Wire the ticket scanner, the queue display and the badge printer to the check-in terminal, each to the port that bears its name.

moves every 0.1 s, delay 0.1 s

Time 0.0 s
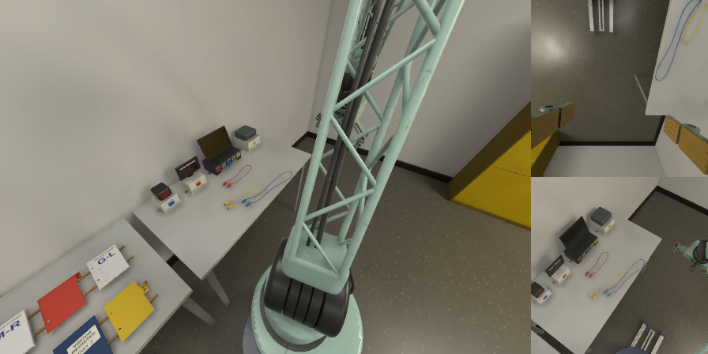C543 R589614440521591536424491565176e543449335

hold
B500498503
B500492512
B500484523
B500476535
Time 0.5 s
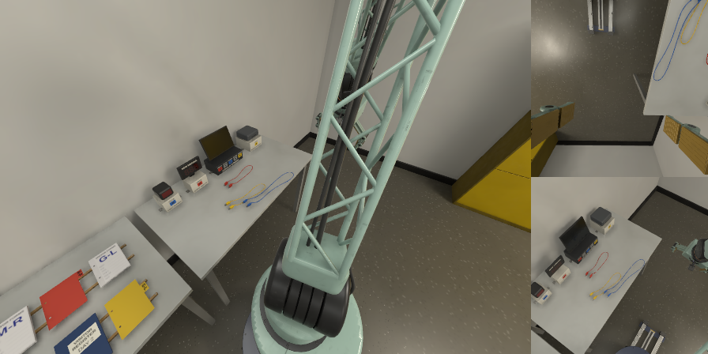C543 R589614440521591537424491565176e543449335

B499469545
B497462554
B496456562
B493452569
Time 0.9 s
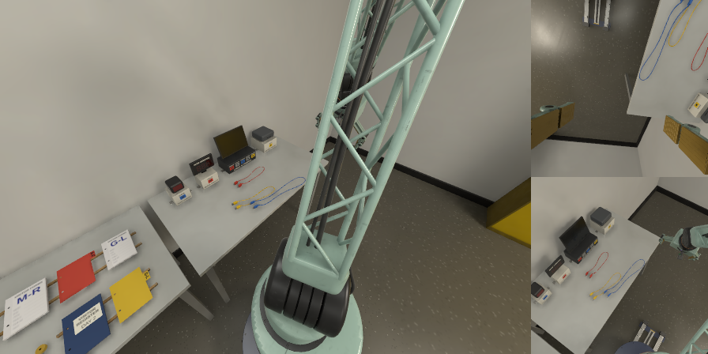C543 R589614440521591536424492565176e543449333

B490450573
B487448575
B483447577
B481449576
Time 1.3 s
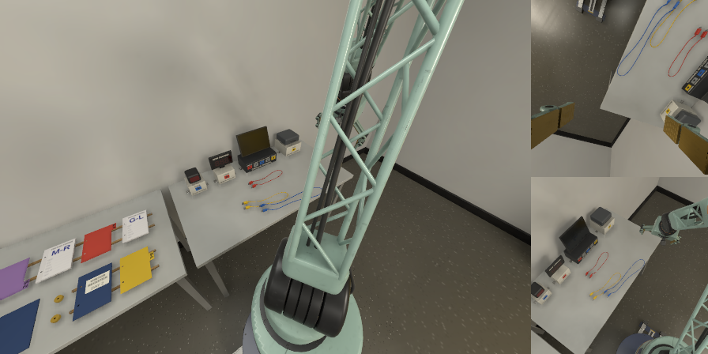C543 R589614439522591536424493565176e542449333

B479453573
B477458568
B477463562
B479468555
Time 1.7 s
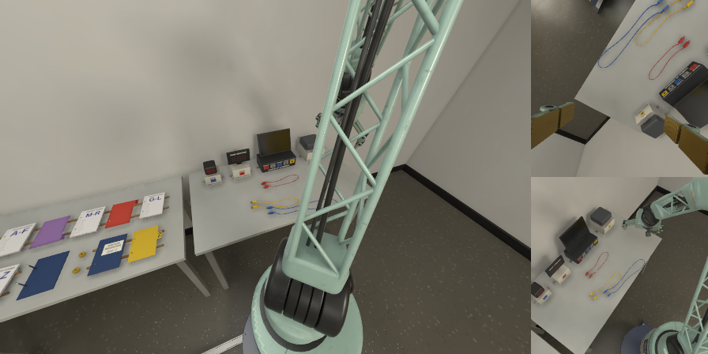C543 R589614440522591536424493565176e542449335

B482475545
B485482535
B489488524
B495493513
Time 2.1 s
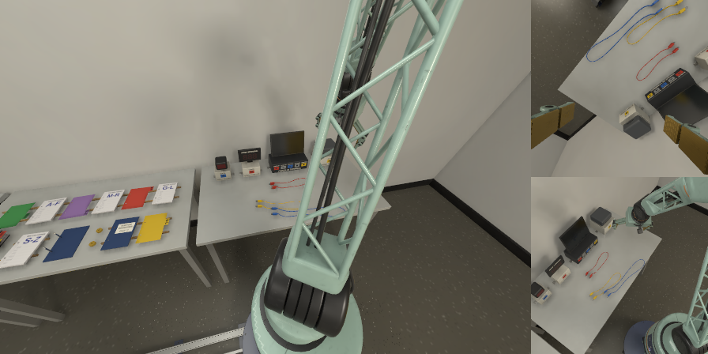C543 R589614440521591536424492565176e542449335

hold
hold
hold
hold
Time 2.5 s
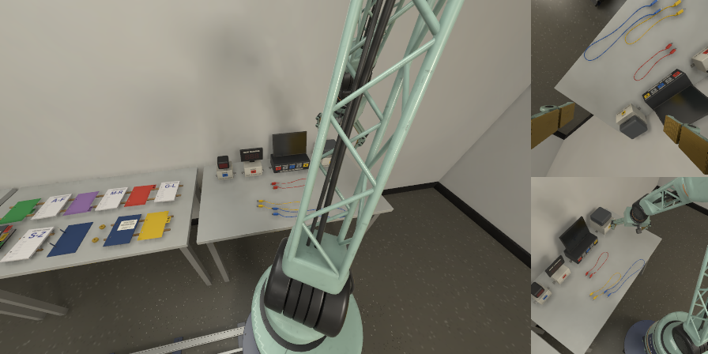C543 R589614440521591536424492565176e543449336

hold
hold
hold
hold
R501509516503502501460
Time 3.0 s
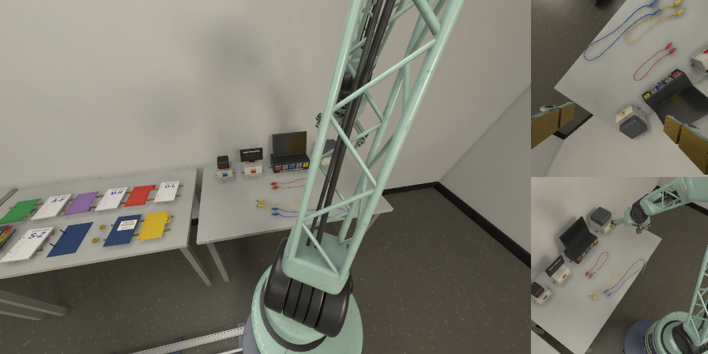C543 R589614439521591536424491565176e543449335

R502518533506504501460
R500523543508504502460
R496521542509503504460
R492520541510503505460
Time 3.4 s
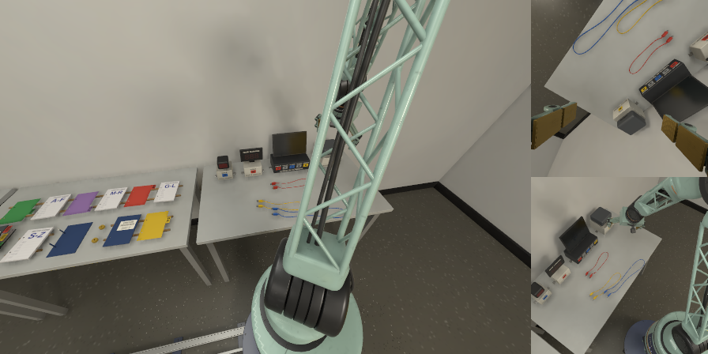C543 R589621451521589541427486567163e546454346

R488523545510502507460
R483523542509501508460
R480520536508500510460
R480519533507500511460
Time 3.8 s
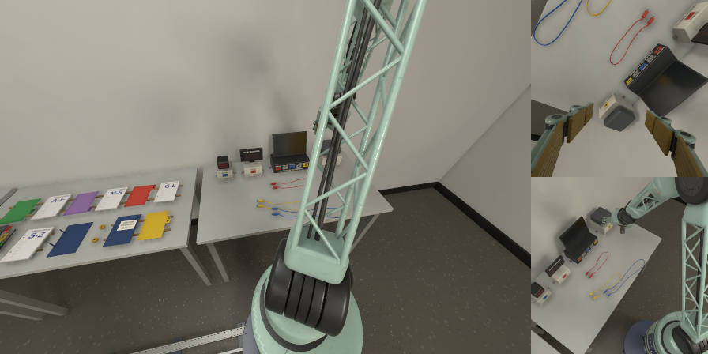C543 R584631470515585551432471568106e549463362

R475521533507500512460
R470524535506499513460
R466524533505499515460
R462525530503499517460
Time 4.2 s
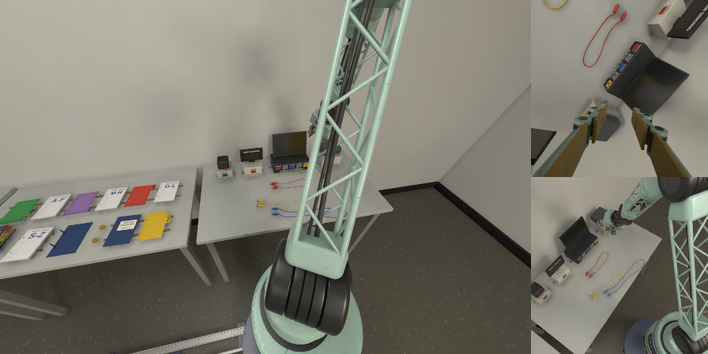C543 R573640484502582557439455565048e552472374

R458528528502498519466
R455529523500498521500
R453531517497498522500
R450533511494497523500
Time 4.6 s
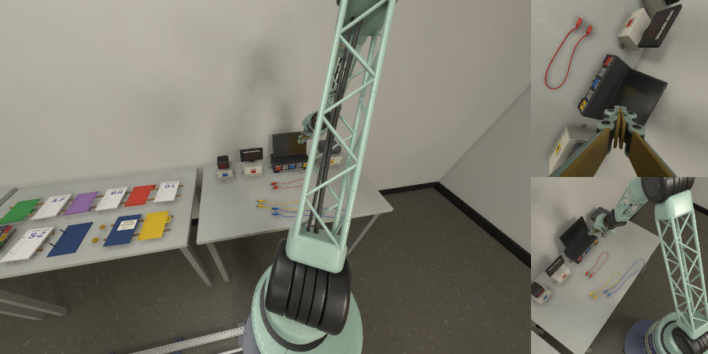C543 R555652497480579558453440565000e555484389

R450533505492496523500
R452534498488496523500
R454535491484496522500
R459537483480496520500
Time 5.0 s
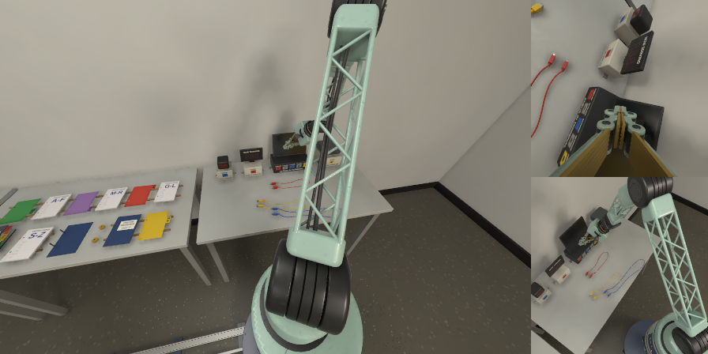C543 R534667499453576546470438572000e557501403

R465538475477496518500
R473539469474496515500
R481539465471495512500
R491539462469495507500
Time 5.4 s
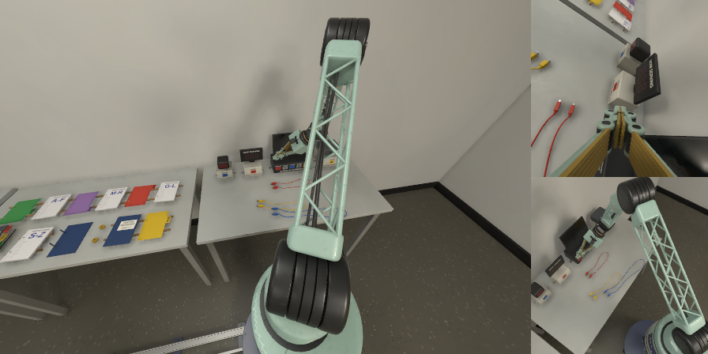C543 R518683489433572518480460589000e559521416

R500540459467496502500
R507535463470497498500
R511528472476497496500
R510517482485498497500
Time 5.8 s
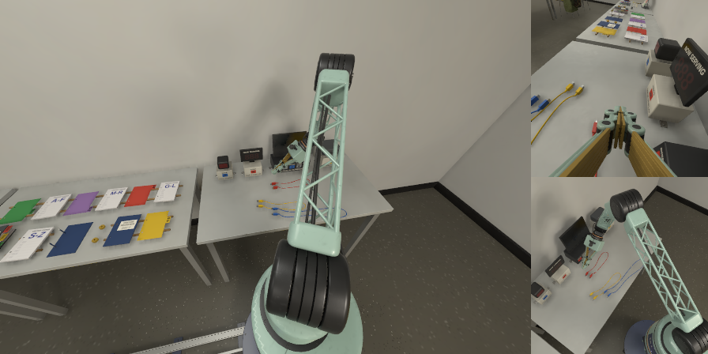C543 R517700473430568481477503597000e560543426

R504507492493498498500
hold
hold
hold
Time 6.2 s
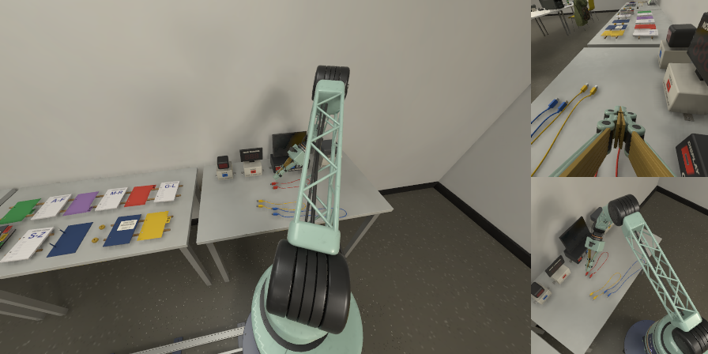C543 R520704468432567470475518595000e561550429

hold
hold
R498509502
R495518504
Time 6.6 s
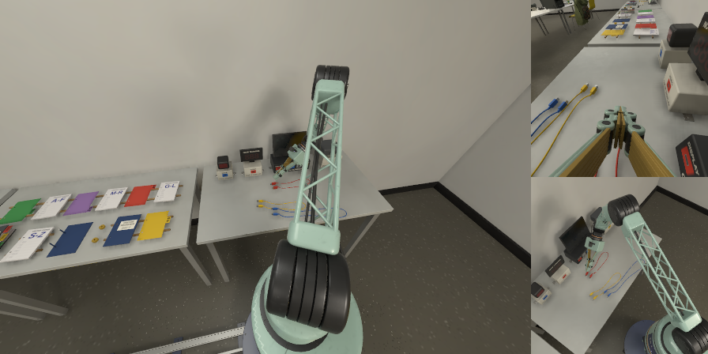C543 R520705468432567470475517595000e560550429

R495522504
R497519502
R500514501
R500510501
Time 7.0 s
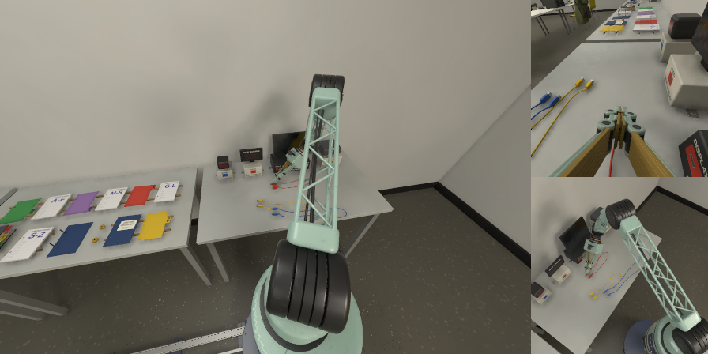C543 R518713469432567469474518595000e559558432

R500504502504500501500
R499502504507500501500
R498502506511501502500
R499503505514501504524
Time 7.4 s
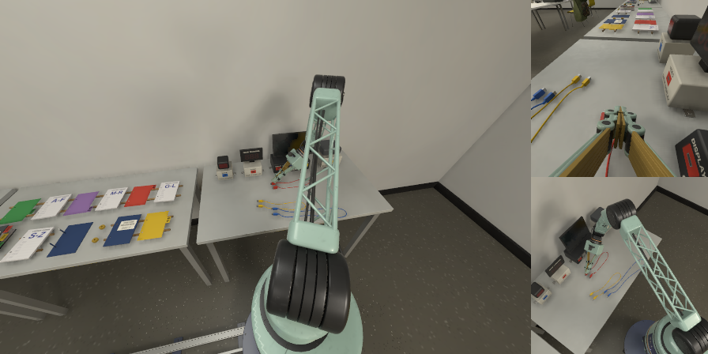C543 R518714471431568474474511596000e560558432

R500505499517500504500
R501507495518500504500
R502509494518501505500
R502510497517501505500
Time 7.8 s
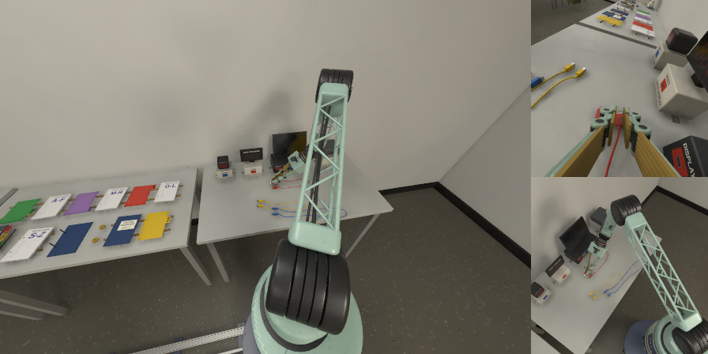C543 R518716471426567492474484595021e565552429

R502504505511502502500
R502500512502504500500
R501501512492503498500
R500504507486501497500
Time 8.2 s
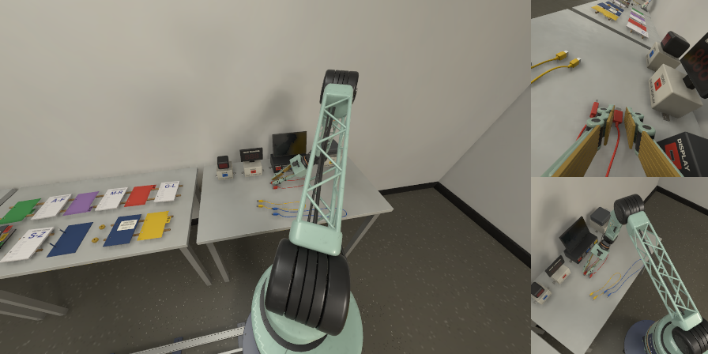C543 R519718473424565502479473594024e569553428

R499503503490500497500
R500501501496500498500
R500499500
R500500500500501500496
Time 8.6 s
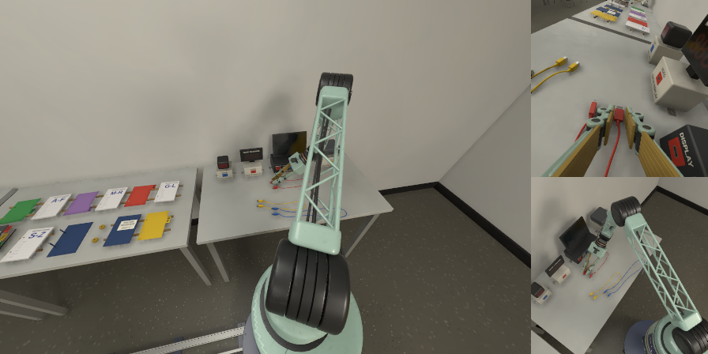C543 R519718475427568493478486597024e566556430

hold
hold
hold
R500500500499500500500
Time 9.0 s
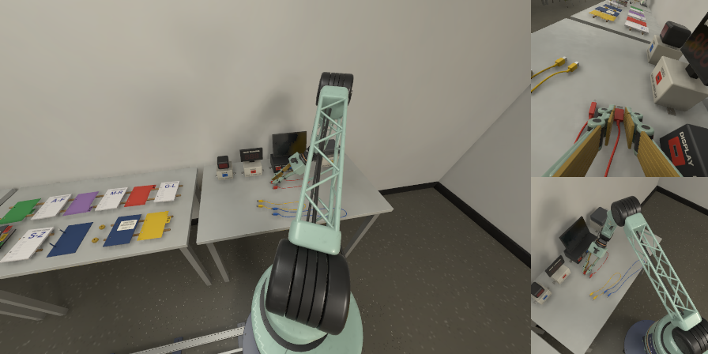C543 R519719474426568494479486597021e566555429

R499501502493500498500
R499502504487500497500
R498503503490499498500
R500504501
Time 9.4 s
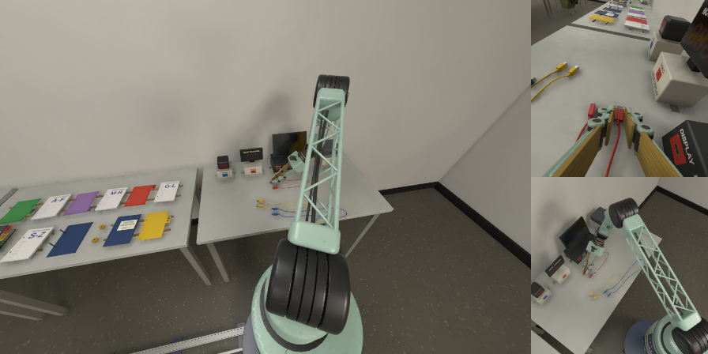C543 R518719476428568486479498598021e564558431

R500504499499500500500
hold
hold
hold
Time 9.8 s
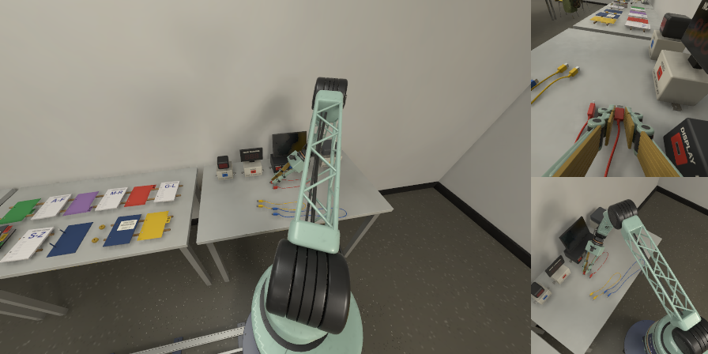C543 R518719476428568484478500598021e563560432

R500502499501500500490
R500502499500500500490
R500502499500500500490
hold
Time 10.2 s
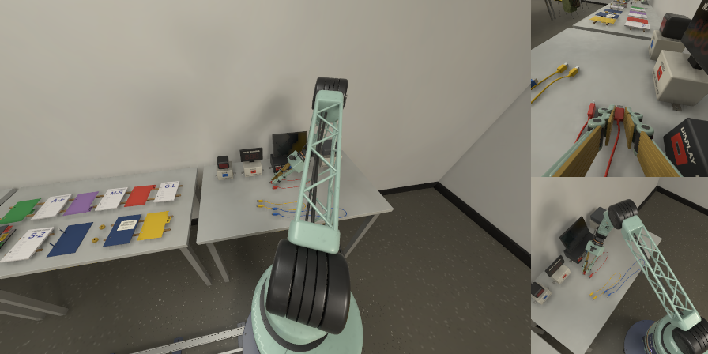C543 R518719476428568484478500598020e563560432

R500499499500501500500
R502486499500505500500
R505472498500510500500
R508471498500518499500
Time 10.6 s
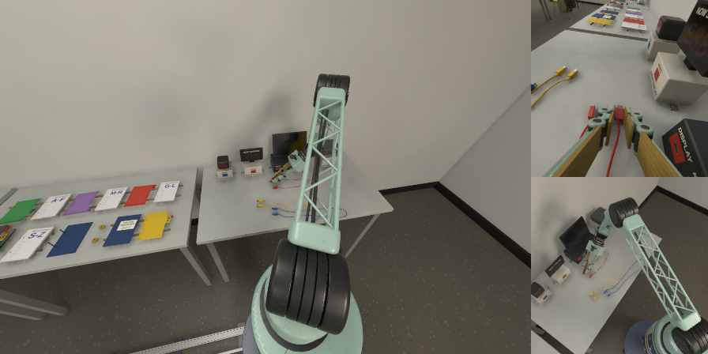C543 R519716475427568488484500599020e564557430

R507480500500525500500
R507488500500527501500
R508492501500527501500
R507495501499526501500
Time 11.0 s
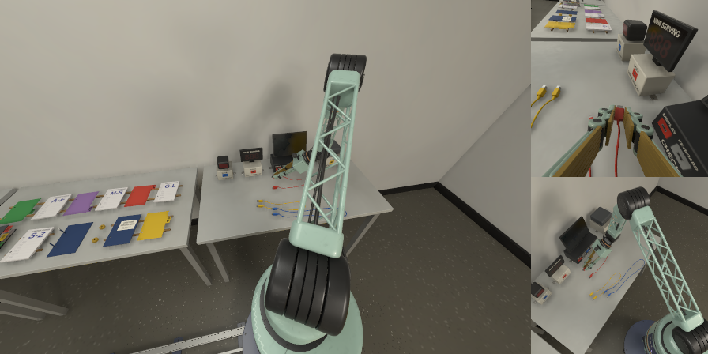C543 R522707475428568516522499598020e569540423

R506496501499524500500
R505497501500523499500
R505498501500523499500
R505499502500523500500
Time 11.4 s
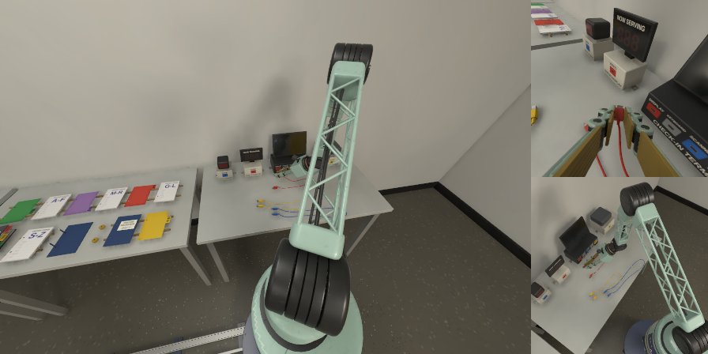C543 R524706476439568541556500583020e569533420

R504500503500523500500
R504501504500523500500
R504502504500524499500
R504502504500525499500
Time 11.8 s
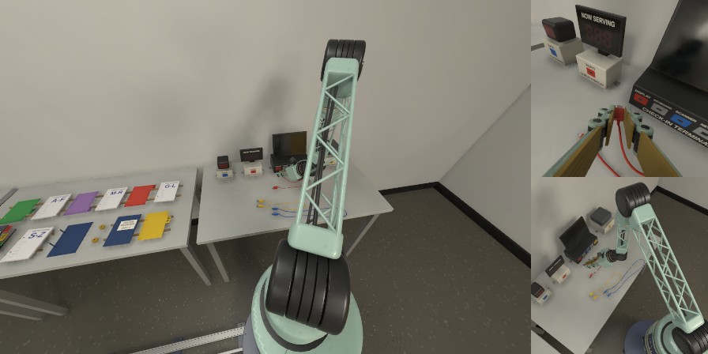C543 R527706476457568559581501558020e563531420

R504504505500525499500
R504505506500523499500
R503506507500520499500
R501507508500513499500
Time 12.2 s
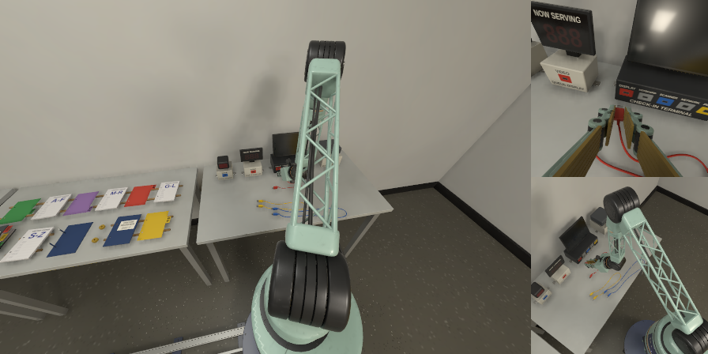C543 R529708478479568570596501528020e550532424

R500509510501507498500
R500506507
R499502503500501500500
hold
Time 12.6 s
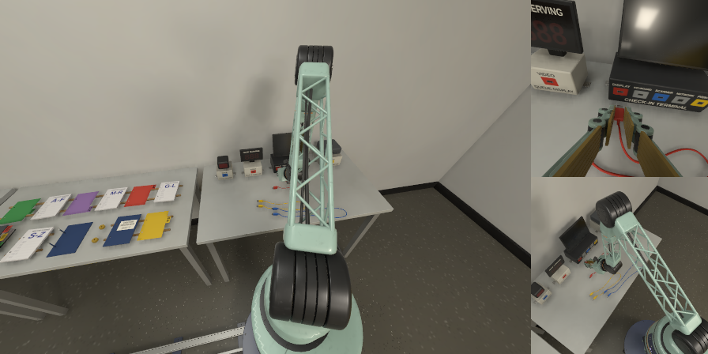C543 R529711481487568572598500518020e542535427

hold
R500500500
hold
hold
R496498511
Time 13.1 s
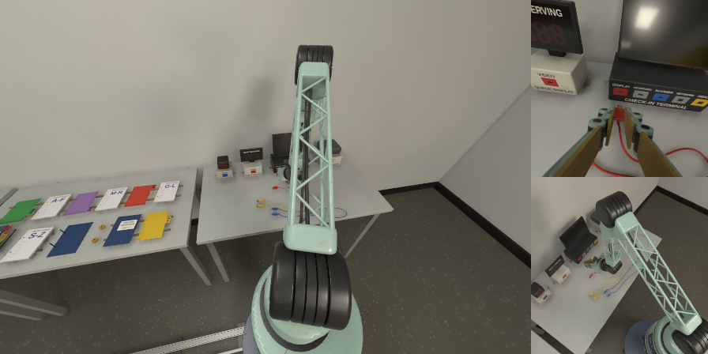C543 R529711481487568572598500518020e541535427

R493497520501500500500
R494498521
R496498516
R498499511
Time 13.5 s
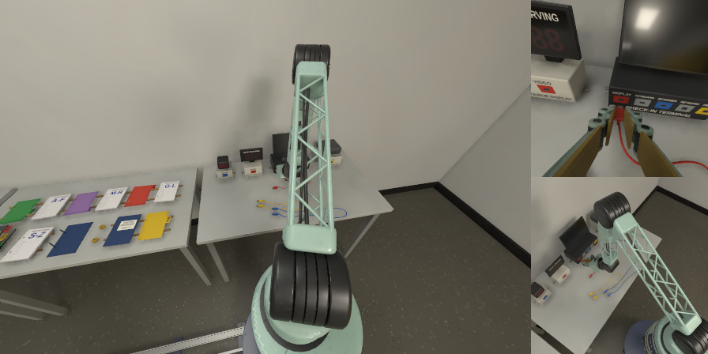C543 R527710487487568572598500518020e539534427

R499500508
R499500507
R499500507
R499500507
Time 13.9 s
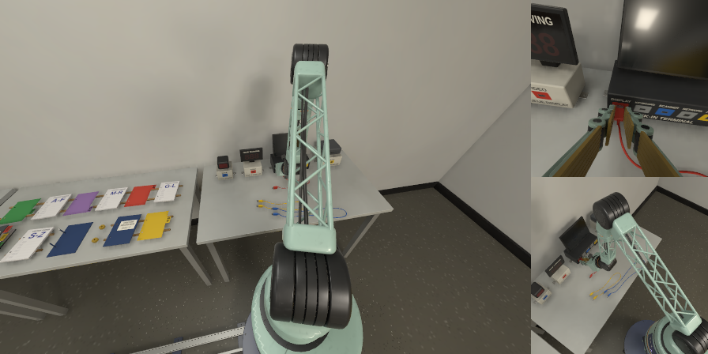C543 R526710491487568572598500518020e537534427

hold
hold
R499500507
R498500509
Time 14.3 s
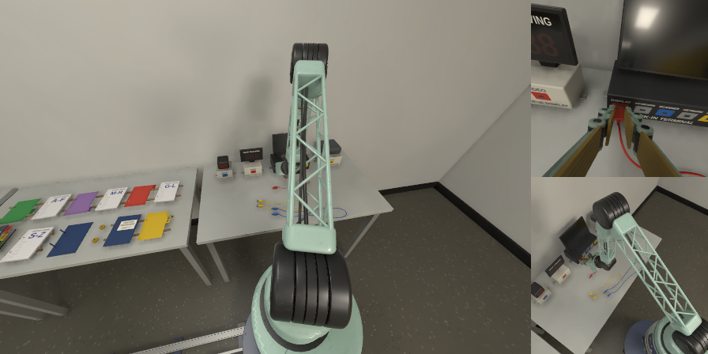C543 R526710492487569572598500518020e537533427

R498500512
R498500513
R498501512502500500500
hold
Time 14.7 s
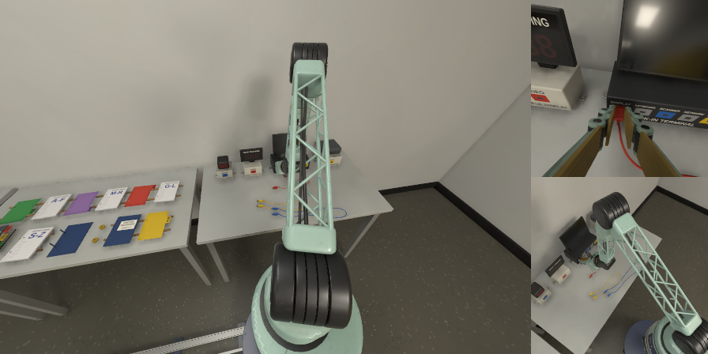C543 R526710493487570571598500518020e537533427

hold
R499500504
R500500501502500500513
R500500500
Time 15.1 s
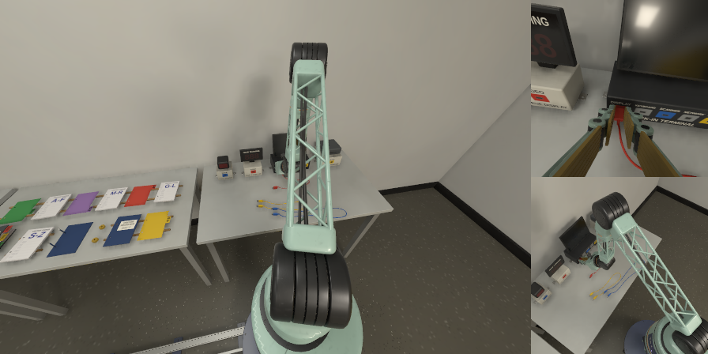C543 R526710493487569571598500518020e537533427

hold
hold
hold
hold
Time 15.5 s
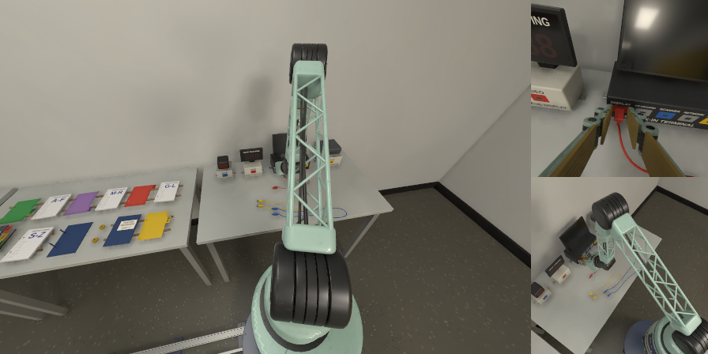C543 R526710493487568572598500518033e537534427

R501491495
R502483488500499500500
R502480480501492500500
R501483476502484499467
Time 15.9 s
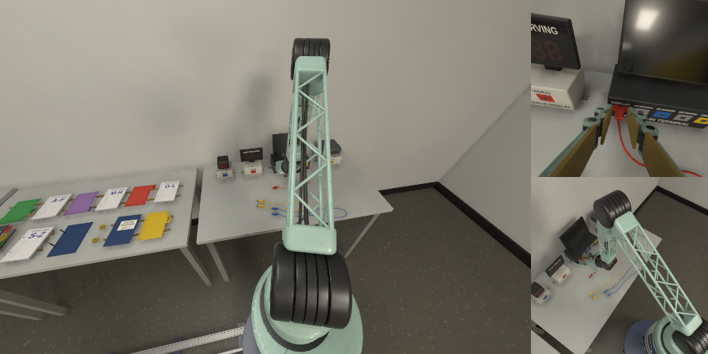C543 R526705490486568572598499520033e537530426

R500488476502477499500
R498491479502473500500
R498495481502471500500
R498496482502471500500
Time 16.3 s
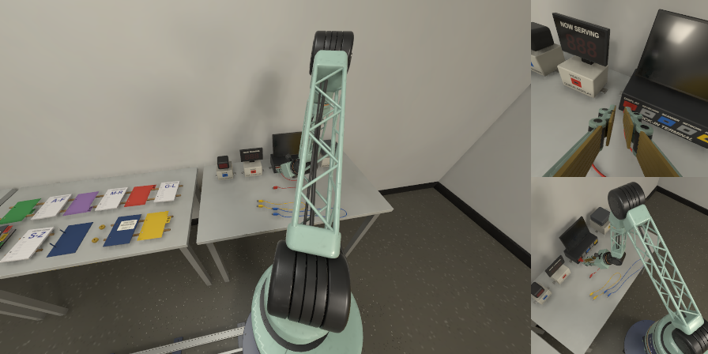C543 R526700479465566566586495551012e552525421

R497498482502471500500
R497500484502471500500
R498501484502471500500
R497501485502471500500
